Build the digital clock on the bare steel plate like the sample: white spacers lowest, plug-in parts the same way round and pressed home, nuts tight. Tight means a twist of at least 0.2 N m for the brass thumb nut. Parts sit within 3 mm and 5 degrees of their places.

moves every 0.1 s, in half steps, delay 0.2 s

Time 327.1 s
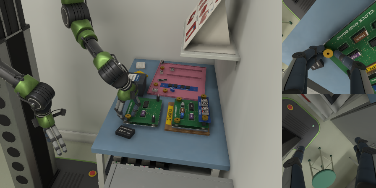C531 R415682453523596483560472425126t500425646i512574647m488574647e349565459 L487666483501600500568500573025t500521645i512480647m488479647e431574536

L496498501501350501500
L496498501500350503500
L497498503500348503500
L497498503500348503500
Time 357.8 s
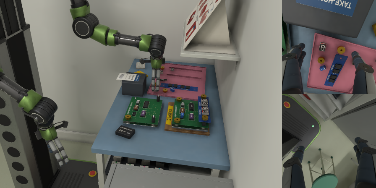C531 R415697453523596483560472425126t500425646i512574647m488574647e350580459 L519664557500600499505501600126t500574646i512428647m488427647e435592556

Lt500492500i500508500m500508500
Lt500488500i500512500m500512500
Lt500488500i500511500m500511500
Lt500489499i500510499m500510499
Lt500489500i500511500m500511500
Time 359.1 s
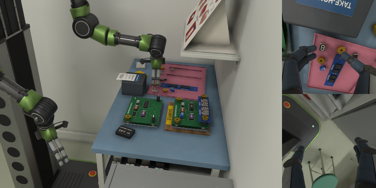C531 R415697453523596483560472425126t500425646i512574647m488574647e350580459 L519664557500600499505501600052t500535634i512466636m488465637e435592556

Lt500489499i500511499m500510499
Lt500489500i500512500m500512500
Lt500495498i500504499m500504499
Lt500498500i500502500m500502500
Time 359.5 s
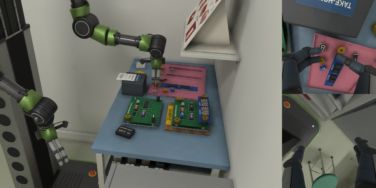C531 R415697453523596483560472425126t500425646i512574647m488574647e350580459 L519664557500600499505501600027t500522630i512478631m488477631e435592556

Lt500497498i500503499m500503499
Lt500489494i500509496m500509496
Lt500499500i500501500m500501500
Lt500493497i500506498m500506498
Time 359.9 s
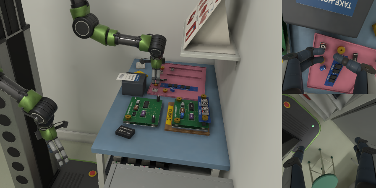C531 R415697453523596483560472425126t500425646i512574647m488574647e350580459 L519664557500600499505501600017t500517628i512483630m488483630e435592556

Lt500504504i500498502m500499502
hold
hold
L507504518501494499500t500502501
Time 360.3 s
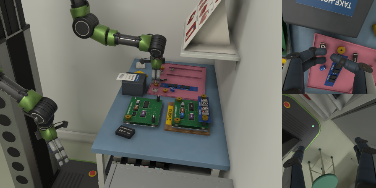C531 R415697453523596483560472425126t500425646i512574647m488574647e350580459 L519664557500600499505501600011t500514629i512486630m488486630e435592556

L517510540503490500500
L531516568501482501500
L539522588500478500500
L542522596500474500500
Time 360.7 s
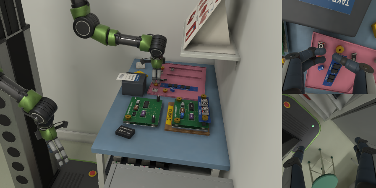C531 R415697453523596483560472425126t500425646i512574647m488574647e350580459 L522666562500600500501500600013t500516630i512485630m488486630e439591557

L539522591501476499500
L530516572501482499500
L521512552501486499500
L510506530
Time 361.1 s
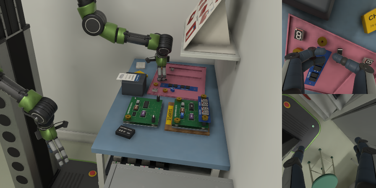C531 R415697453523596483560472425126t500425646i512574647m488574647e350580459 L528669576500600500488500599014t500516630i512485630m488486630e449588560

hold
hold
hold
hold
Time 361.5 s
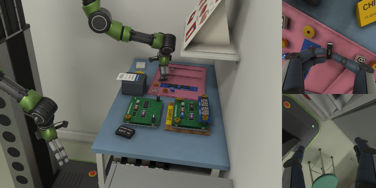C531 R415697453523596483560472425126t500425646i512574647m488574647e350580459 L530671581500600500483500599014t500516630i512485630m488486630e451587561

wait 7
L499514499
L500528500500502500500
L500526500
L500514500
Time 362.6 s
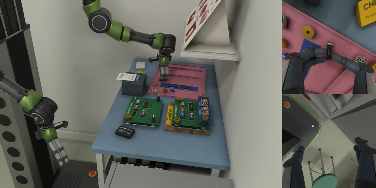C531 R415697453523596483560472425126t500425646i512574647m488574647e350580459 L530673581500600501484499599014t500516630i512485630m488486630e452586561

hold
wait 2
Lt500495500i500505500m500505500
hold
Lt500495500
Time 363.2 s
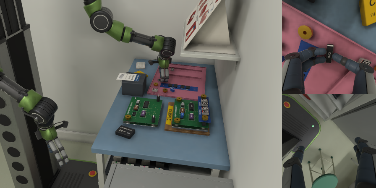C531 R415697453523596483560472425126t500425646i512574647m488574647e350580459 L530675581500600501484499599013t500516630i512485630m488486630e453586561

Lt500499500i500501500m500501500
Lt500497498i500502499m500502499
Lt500494496i500504497m500504497
Lt500492494i500506496m500506496
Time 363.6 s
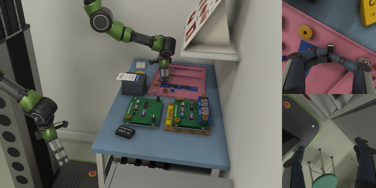C531 R415697453523596483560472425126t500425646i512574647m488574647e350580459 L530674581500600501484499599006t500512630i512488631m488489631e453586561

Lt500493495
Lt500492496m500507497
Lt500492496
hold
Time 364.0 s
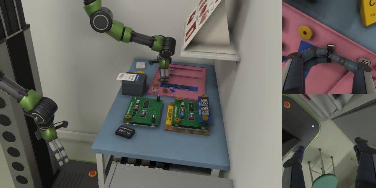C531 R415697453523596483560472425126t500425646i512574647m488574647e350580459 L530674581500600501484499599006t500512629i512488630m488488631e453586561

hold
L497478494500504500500
L493456482500512500500
L483442446499538499500
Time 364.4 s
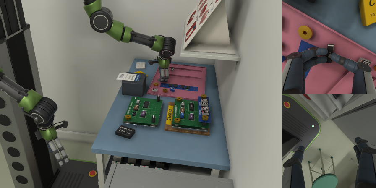C531 R415697453523596483560472425126t500425646i512574647m488574647e350580459 L530674581500600501484499599006t500512629i512488630m488489631e453586561

L472444409499566501500
L461456381499588501500
L458466367500598500500
L456474363500602500500
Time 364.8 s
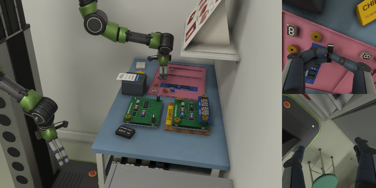C531 R415697453523596483560472425126t500425646i512574647m488574647e349580459 L528666571500600500509500600006t500512629i512488630m488489631e440591558

L456478363499604501500
L454484366499604501500
L449490367497606500500
L444502370497606500500
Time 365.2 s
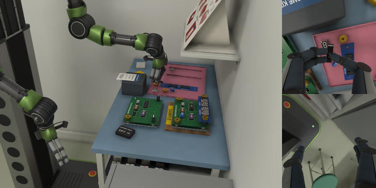C531 R415697453523596483560472425126t500425646i512574647m488574647e350580459 L520661545499600501569500572006t500512629i512488630m488489631e426593557

L442512374497606500500
L447522384497598500500
L455526395497588500500
L468526416497570500500
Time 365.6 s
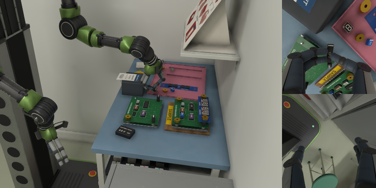C531 R415697453523596483560472425126t500425646i512574647m488574647e350580459 L511662524499600502598500519006t500512629i512488630m488489631e418594559

L478522438496552501500
L489514463496530501500
hold
L499502496
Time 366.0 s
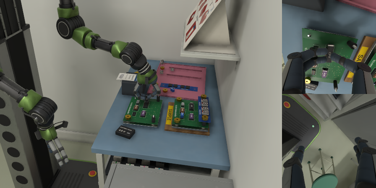C531 R415697453523596483560472425126t500425646i512574647m488574647e350580459 L506666512500600501599501486006t500512629i512488630m488489631e417594559

hold
hold
hold
hold
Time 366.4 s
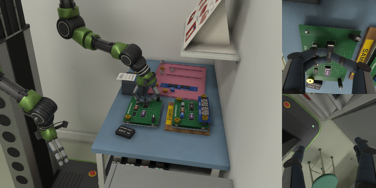C531 R415697453523596483560472425126t500425646i512574647m488574647e350580459 L506666511499600500599501483006t500512629i512488630m488489631e417594559

hold
hold
L499500501
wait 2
L501502501501500499500
L501504501
L500508500
L500508500
L500508500
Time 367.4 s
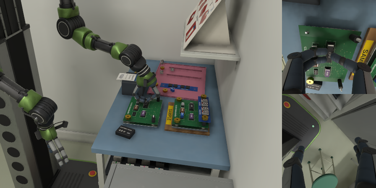C531 R415697453523596483560472425126t500425646i512574647m488574647e350580459 L506667511500600501599500483006t500512629i512488630m488489631e417594559

L500506500
L499506501
L499506501
L499504501
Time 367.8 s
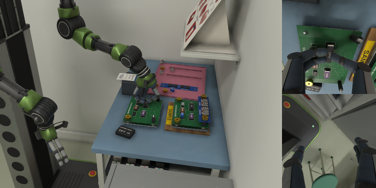C531 R415697453523596483560472425126t500425646i512574647m488574647e350580459 L506668511500600501599500483006t500512629i512488630m488489631e418594559

hold
hold
L499506501
L499510501
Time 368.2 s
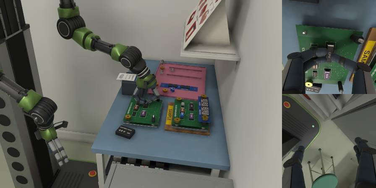C531 R415697453523596483560472425126t500425646i512574647m488574647e350580459 L506669511500600500599500483006t500512629i512488630m488488631e418594559

L499514501
L497516503500500500500
L497520503
L497524503
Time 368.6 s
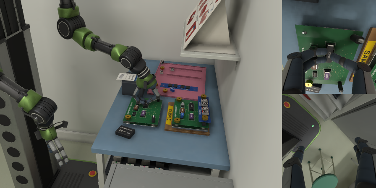C531 R415697453524596483560472425126t500425646i512574647m488574647e350580459 L506669511501600500599499483006t500511629i512488630m488488631e418594558

L497526503
L497528503
L497532503
L497534503
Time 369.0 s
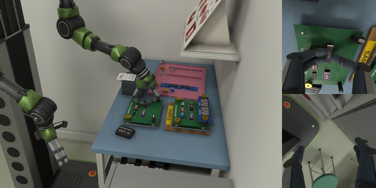C531 R415697453524596483560472425126t500425646i512574647m488574647e350580459 L506670511501600500599499483007t500511628i512487630m488487630e418594558

hold
hold
hold
L497518503t500497499i500504499m500505499
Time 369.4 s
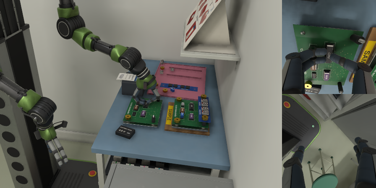C531 R414697453524596483560472425126t500425646i512574647m488574647e350580459 L507670511501600500599499483007t500511627i512487629m488487630e418594558

L499502501t500500501i500501500m500501500
L499498501t500502500i500498500m500499500
L500494503t500503500i500497500m500497500
L503476508500496500500t500505500i500495500m500495500
L507458521500486500500t500508501i500493500m500493500
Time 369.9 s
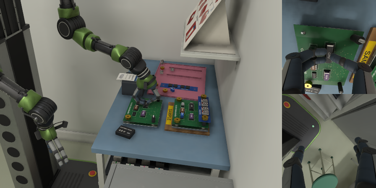C531 R415697452523596483560472425126t500425646i512574647m488574647e349580459 L507670511500600500599500483009t500512627i512486629m488486630e418594558

L524450555500460500500t500508502i500495501m500494501
L544460592500432500500
L568480616500412500500
L583498623500402500500t500502501i500499501
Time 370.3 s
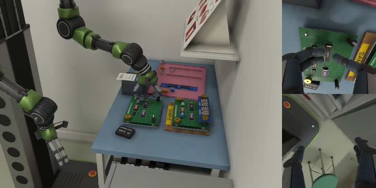C531 R415696453523596483560472425126t500425646i512574647m488574647e349580459 L509664516500600500600500496023t500520628i512480630m488480630e418594559

L592512623500400500500
L596516622500400500500
L594520620501402501500
L594518618501402501500
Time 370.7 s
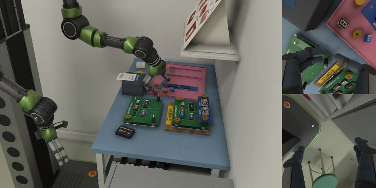C531 R415697453523596483560472425126t500425646i512574647m488574647e349580459 L524664539499600499583501555026t500522629i512479631m488479631e429593556

L587516611503410500500
L579514599503418500500
L562512579503436500500
L544506558503452500500
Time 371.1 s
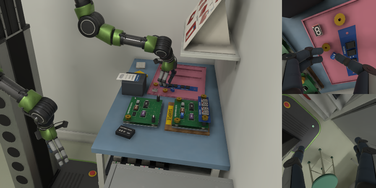C531 R415697453523596483560472425126t500425646i512574647m488574647e349580459 L538666556499600498548502588026t500522630i512479631m488479631e450587555

L523502534501472499500
hold
hold
hold
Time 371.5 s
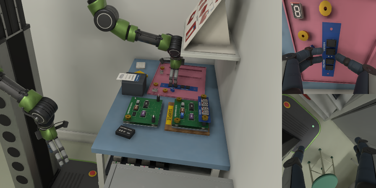C531 R415697453523596483560472425126t500425646i512574647m488574647e349580459 L545668566500600499522501597026t500522630i512479631m488479631e461582556

hold
hold
L500500500
hold
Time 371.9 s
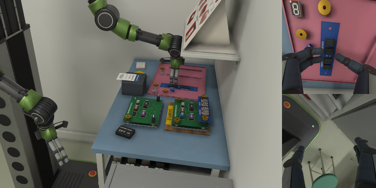C531 R415697453523596483560472425126t500425646i512574647m488574647e349580459 L545668566500600499522501597026t500522630i512479631m488479631e461582556

hold
hold
hold
hold
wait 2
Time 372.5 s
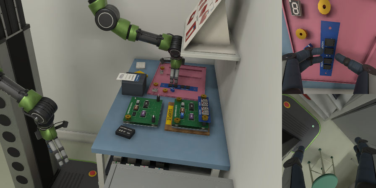C531 R415697453523596483560472425126t500425646i512574647m488574647e349580459 L545668566500600499522501597026t500522630i512479631m488479631e461582556

hold
L497508500
L497520500501500501500
L499532499
L499536499
L499530499
L497522500
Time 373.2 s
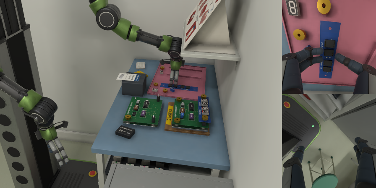C531 R415697453523596483560472425126t500425646i512574647m488574647e350580459 L545673565499600500522501597026t500522630i512479631m488479631e464580556

hold
hold
hold
hold
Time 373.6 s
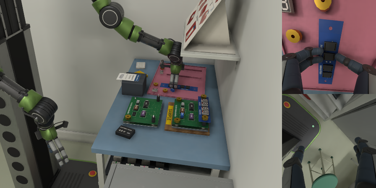C531 R415697453523596483560472425126t500425646i512574647m488574647e349580459 L546675565499600500522501597026t500522629i512479631m488479631e466579556

Lt500495500i500505500m500505500
hold
Lt500495500i500505500m500505500
Lt500498499i500502499m500502499
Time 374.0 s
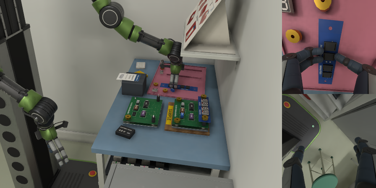C531 R415697453523596483560472425126t500425646i512574647m488574647e349580459 L545675565499600500522500597021t500520630i512481631m488481631e466579556

Lt500497498i500502498m500502498
Lt500496498i500504498m500504498
Lm500503499
hold
hold
Lt500496499i500504499m500504499
hold
hold
Lt500495498i500505498m500505498
Lt500494497i500506497
hold
Lt500493496i500507497m500506497
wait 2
L497496500t500491496i500508497m500508497
L499492501
L499480501t500490495i500509496m500508496
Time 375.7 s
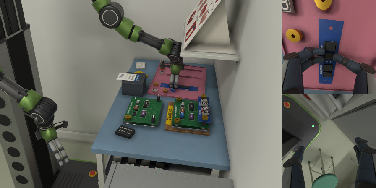C531 R415697453523596483560472425126t500425646i512574647m488574647e350580459 L546675565499600500522500597018t500517628i512482631m488482630e466579556

L497470500500502500500
L489462494500508500500t500488493i500509495m500509495
L477458486500516500500
L466456466500530500500
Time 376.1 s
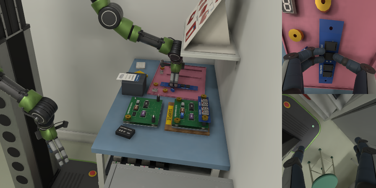C531 R415697453523596483560472425126t500425646i512574647m488574647e349580459 L545672565499600500523501597018t500518629i512483631m488483631e462581556

L459454450500542500500t500487492i500511495m500510495
L459454436500550500500
L462456431500554500500t500486491i500511494m500511494
L463460426499554499500
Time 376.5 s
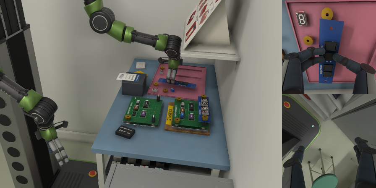C531 R415697453523596483560472425126t500425646i512574647m488574647e349580459 L540665560499600500540501592018t500518629i512483631m488483631e449587555

L465464425499554499500
L465472425499554499500t500484490i500513494m500512494
L466478424500554500500
L466486424500554500500
